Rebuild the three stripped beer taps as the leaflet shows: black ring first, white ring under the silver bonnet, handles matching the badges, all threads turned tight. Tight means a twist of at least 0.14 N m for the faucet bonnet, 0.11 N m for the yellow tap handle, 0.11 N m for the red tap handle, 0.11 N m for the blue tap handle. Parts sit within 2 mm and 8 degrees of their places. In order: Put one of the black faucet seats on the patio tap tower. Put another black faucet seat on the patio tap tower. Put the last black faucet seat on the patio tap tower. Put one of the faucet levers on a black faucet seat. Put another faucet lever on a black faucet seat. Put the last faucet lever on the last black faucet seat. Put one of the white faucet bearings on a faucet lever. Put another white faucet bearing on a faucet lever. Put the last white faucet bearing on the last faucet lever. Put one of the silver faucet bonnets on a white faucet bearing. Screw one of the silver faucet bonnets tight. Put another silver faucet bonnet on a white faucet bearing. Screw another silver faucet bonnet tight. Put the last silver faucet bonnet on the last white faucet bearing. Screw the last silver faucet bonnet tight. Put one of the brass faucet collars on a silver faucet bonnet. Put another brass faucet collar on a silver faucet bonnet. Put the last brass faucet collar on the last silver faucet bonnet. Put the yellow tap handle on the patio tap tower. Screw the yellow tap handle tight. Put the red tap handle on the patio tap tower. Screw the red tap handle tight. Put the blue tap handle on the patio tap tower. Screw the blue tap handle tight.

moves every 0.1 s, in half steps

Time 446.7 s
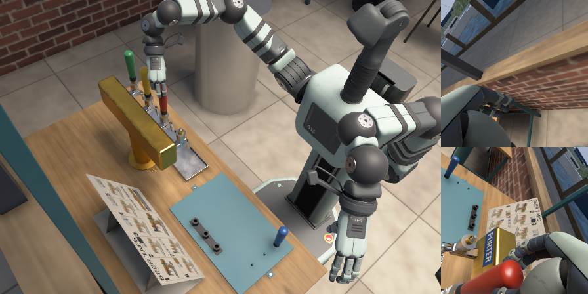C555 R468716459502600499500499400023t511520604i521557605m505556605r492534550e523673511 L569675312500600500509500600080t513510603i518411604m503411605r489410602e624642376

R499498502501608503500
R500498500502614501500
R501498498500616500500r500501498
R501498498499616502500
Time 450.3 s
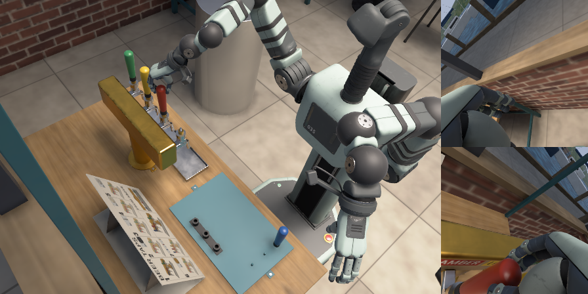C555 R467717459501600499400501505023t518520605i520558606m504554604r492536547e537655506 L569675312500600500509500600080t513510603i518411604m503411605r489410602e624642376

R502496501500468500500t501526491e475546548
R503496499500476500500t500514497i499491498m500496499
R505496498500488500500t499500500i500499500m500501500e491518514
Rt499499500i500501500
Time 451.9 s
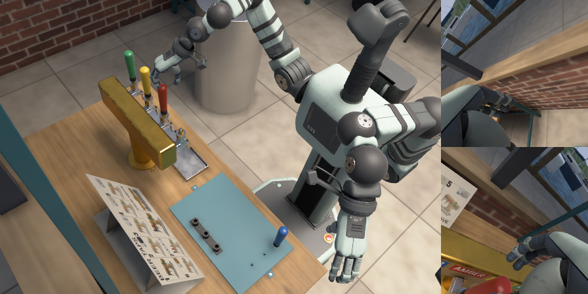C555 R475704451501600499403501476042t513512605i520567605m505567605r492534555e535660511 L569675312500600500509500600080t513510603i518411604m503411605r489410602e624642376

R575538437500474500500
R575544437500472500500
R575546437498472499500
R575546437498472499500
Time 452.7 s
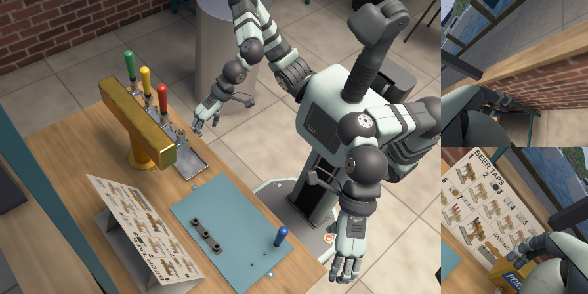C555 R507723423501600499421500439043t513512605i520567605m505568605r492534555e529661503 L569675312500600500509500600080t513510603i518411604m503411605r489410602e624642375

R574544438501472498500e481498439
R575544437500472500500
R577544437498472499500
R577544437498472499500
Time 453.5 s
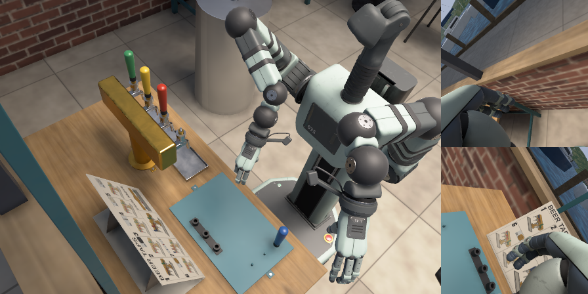C555 R539743395501600500452500412043t513512605i520567605m505568605r492534555e527658469 L569675311500600500509500600080t513510603i518411604m503411605r489410602e624642376

R574544440500474500500e507522408
R574544438500474500500
R574544438498472499500
R574544438498472499500
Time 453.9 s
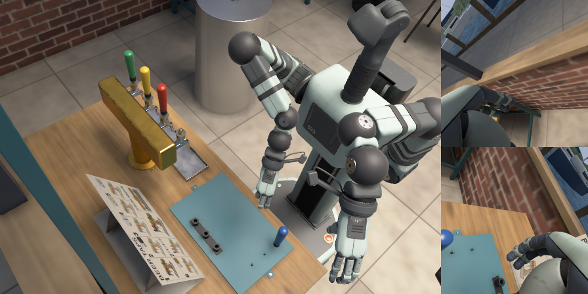C555 R555753380501600500471500404043t513512605i520567605m505568605r492534555e530664449 L569676311500600500509500600080t513510603i518411604m503411605r489410602e624642376

R574544440500472500500
R566548446500474500500
R556552454498480499500
R540548468498486499500
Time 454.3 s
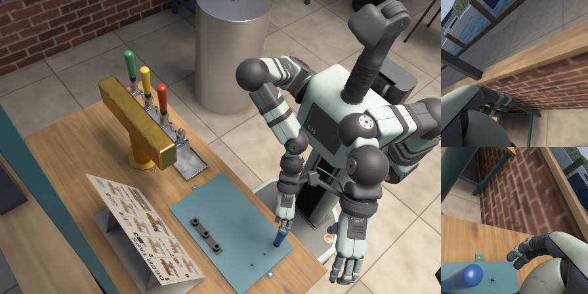C555 R569764368502600500489500401043t513512605i520567605m505568605r492534555e535672432 L569676311500600500509500600080t513510603i518411604m503411605r489410602e624642376

R520538487
R505524498
hold
R500500504
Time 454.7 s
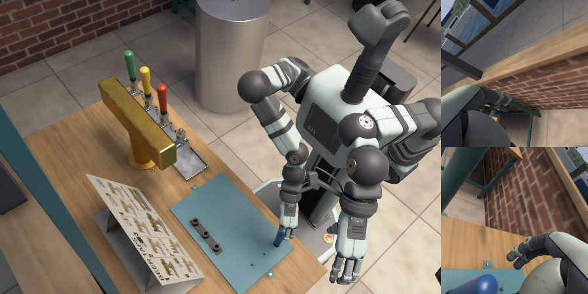C555 R572770365502600500492500400043t513512605i520567605m505568605r492534555e537677428 L569676311500600500509500600080t513510603i518411604m503411605r489410602e624642376

hold
hold
hold
hold
R497500505
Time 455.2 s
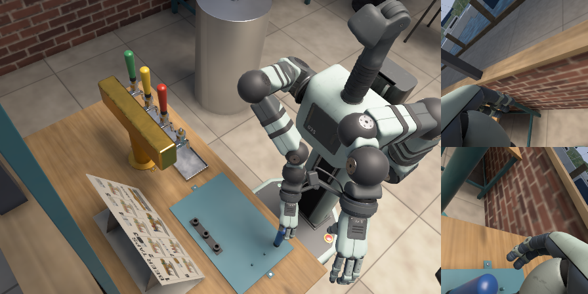C555 R572769365502600500492500400043t513512605i520567605m505568605r492534555e537677428 L569676311500600500509500600080t513510603i518411604m503411605r489410602e624642376

R497500507
hold
hold
hold
R503508504e493514497
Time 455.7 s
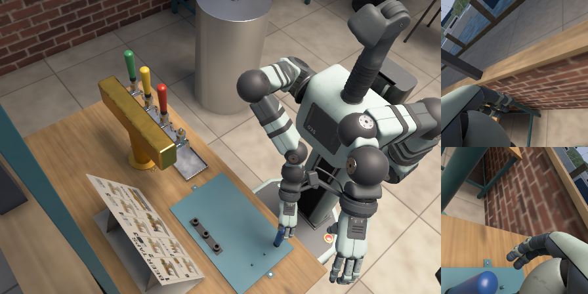C555 R571770366502600500492500400043t513512605i520567605m505568605r492534555e536677429 L569676311500600500509500600080t513510603i518411604m503411605r489410602e624642376

R502522505
R500538504
R500548504
R500540504
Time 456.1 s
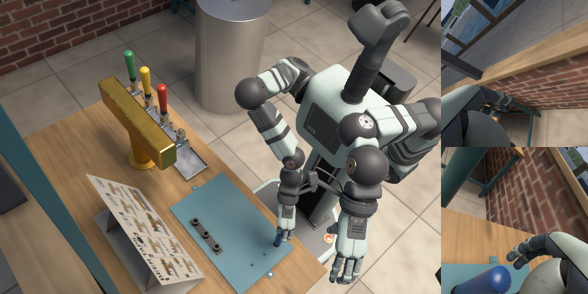C555 R571777367502600500492500400043t513512605i520567605m505568605r492534555e535683426 L569676311500600500509500600080t513510603i518411604m503411605r489410602e624642376

R501524503t500502500i500498500m500499500
R501510503499498502500t500506500i500495500m500495500
R501502503t500509500i500492500m500492500
Rt500511500i500490500m500490500
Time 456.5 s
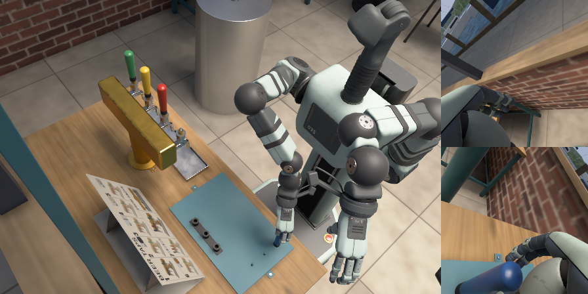C555 R571781367501600500493500400034t513516605i520563605m505563605r492534555e535685425 L569676311500600500509500600080t513510603i518411604m503411605r489410602e624642376

Rt500501499i500495500m500495500
Rt500504499m500499500
Rt500509498i499498499m500499499r500500498
Rt501512497i499497499m500498499
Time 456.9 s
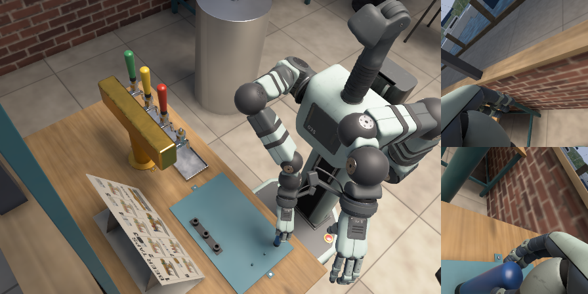C555 R571781367501600500493500400026t513520604i520559605m505559605r492534555e535685425 L569676311500600500509500600080t513510603i518411604m503411605r489410602e624642376

Rt501510498i499496499m500497499r500500497
Rt501510498i499494499m500495499
R501492503i499493499r500500498
R501484503t501509498r500500498
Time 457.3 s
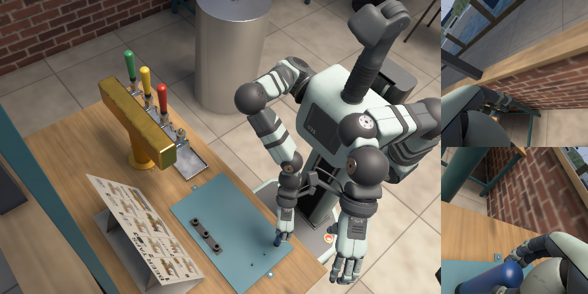C555 R571781367501600500493500400025t513522604i520559605m505559605r492534552e535684425 L569676311500600500509500600080t513510603i518411604m503411605r489410602e624642376

R501472503r500500498
R498456504
R487434514500498500500t501510498r500501498
R472420526500492500500
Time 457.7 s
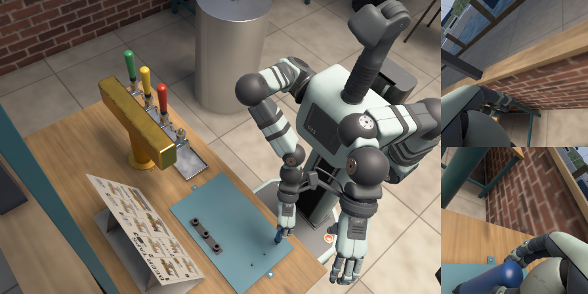C555 R570771367501600500493500400025t513521604i520559605m505559605r492534550e535677429 L569676311500600500509500600080t513510603i518411604m503411605r489410602e624642376

R453424542500486500500e447460586
R436438554501484498500r500501498e437476603
R429446559501482498500
R429446559500480500500
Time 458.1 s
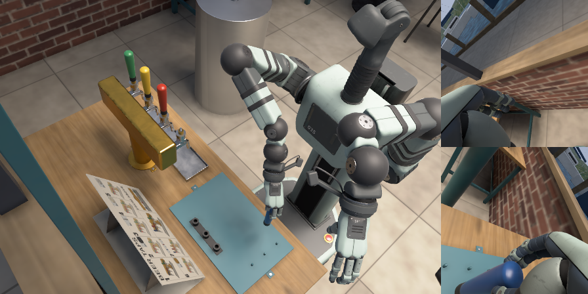C555 R558757378502600500505500400025t513521604i520559605m505559605r492536547e523670451 L569676311500600500509500600080t513510603i518411604m503411605r489410602e623642376

R432446558500480500500
R432448558500480500500
R431446560500480500500
R429446559500482500500
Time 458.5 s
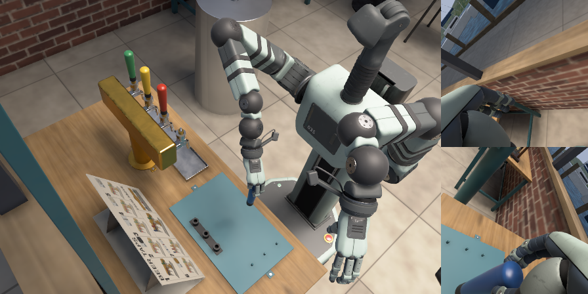C555 R542745391502600499521499402025t513521604i520559605m505559605r492536547e517669476 L569675311500600500509500600080t513510603i518411604m503411605r489410602e624642376

R430446557500482500500
R430448557502480501500e498514577
R430448557502480501500
R430446557500480500500
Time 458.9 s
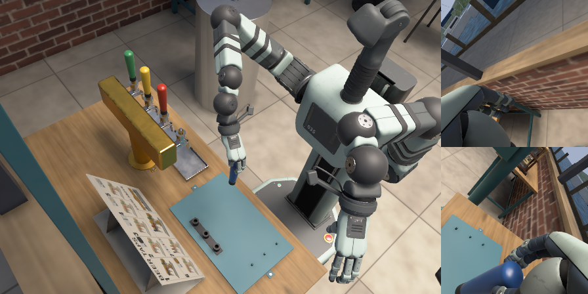C555 R526734404502600499535498406025t513521604i520559605m505559605r492536547e517671495 L569675312500600500509500600080t513510603i518411604m503411605r489410602e624642376

R432446558500480500500
R433446556502480501500
R433446556502482501500
R433446556502482501500
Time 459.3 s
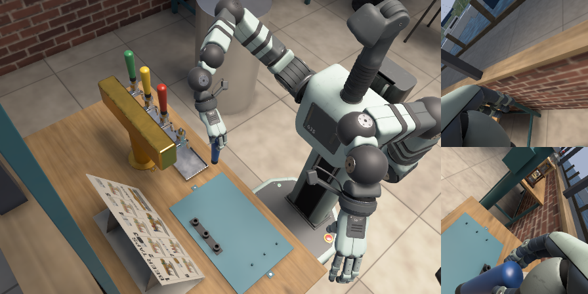C555 R511722417502600498549497413025t513521604i520559605m505559605r492536547e521670503 L569675312500600500509500600080t513510603i518411604m503411605r489410602e624642376

R433446556502480501500
R433448556502480501500
R433448556501480503500
R433450556501480503500
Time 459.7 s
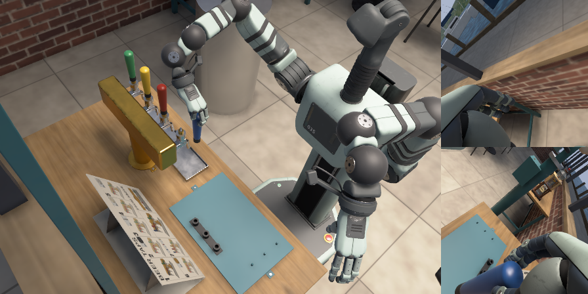C555 R495711430502600498561497421025t513521604i520559605m505559605r492536547e525663499 L569675312500600500509500600080t513510603i518411604m503411605r489410602e624642376

R437460552502482501500
R445474544502484501500
R466498528502490501500
R488518512502496501500
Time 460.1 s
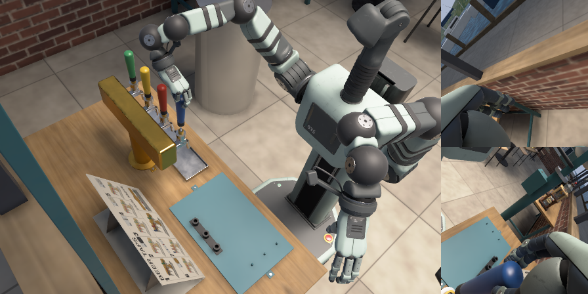C555 R484706440501600498570498428025t513521604i520559605m505559605r492536547e527658490 L569676311500600500509500600080t513510603i518411604m503411605r489410602e624642376

R500516504
hold
hold
hold
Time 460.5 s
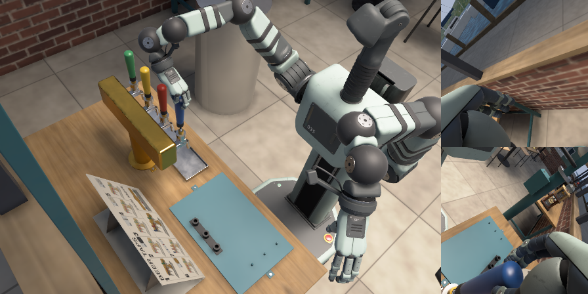C555 R483708440501600498570498429025t513521604i520559605m505559605r492536547e526659490 L569675312500600500509500600080t513510603i518411604m503411605r489410602e624642376

hold
hold
R505498498
R506498496
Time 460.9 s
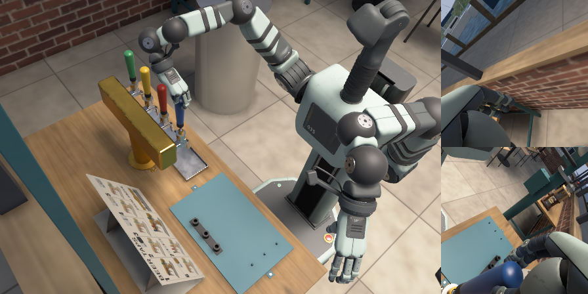C555 R483708440501600499570498429025t513521604i520559605m505559605r492536547e527659490 L569675312500600500509500600080t513510603i518411604m503411605r489410602e624642376

hold
hold
hold
R504510502
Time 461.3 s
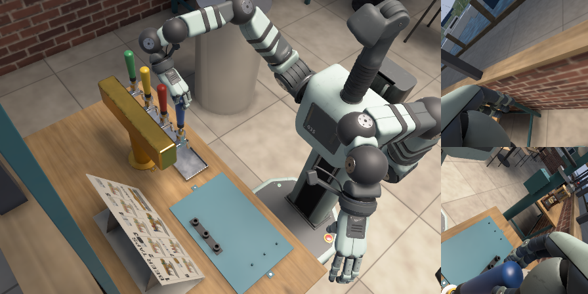C555 R483708440501600499570498429025t513521604i520559605m505559605r492536547e526659490 L569675312500600500509500600080t513510603i518411604m503411605r489410602e624642376

R503518504
R503520504
R504518502
R503516499
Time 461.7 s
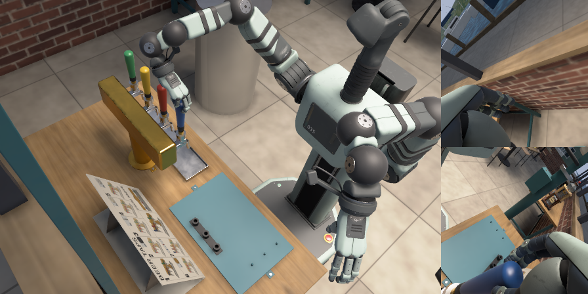C555 R483713440501600498570498428025t513521604i520559605m505559605r492536547e525660492 L569675312500600500509500600080t513510603i518411604m503411605r489410602e624642376

R503514499
hold
hold
R500500500500526500500
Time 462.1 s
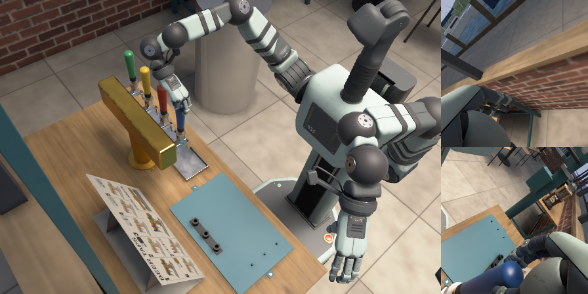C555 R484715440501600498570498429025t513521604i520559605m505559605r492536547e525661492 L569675312500600500509500600080t513510603i518411604m503411605r489410602e624642376

R500500500500558500500
R501502503500586500500e496548596
R503500504500606500500
R503500504500614500500e503562586
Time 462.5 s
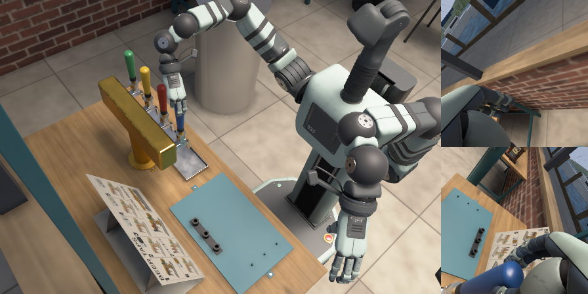C555 R483715440501600499518498402025t512521604i520559605m505559605r492536547e525670511 L569675312500600500509500600080t513510603i518411604m503411605r489410602e624642376

R503500499500616500500e493560555
R501500498502616501500e494532522
R501500498502616501500
R501500498500616500500
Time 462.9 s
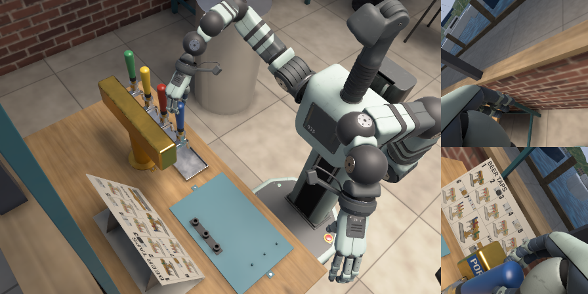C555 R483715440502600499436500423025t512521604i520559605m505559605r492536547e525676517 L569675312500600500509500600080t513510603i518411604m503411605r489410602e623642375

R503500499500616500500e521418434
R504502500500616500500e544386399
R502502501502616501500e569378367
R503502504502618501500e581396337
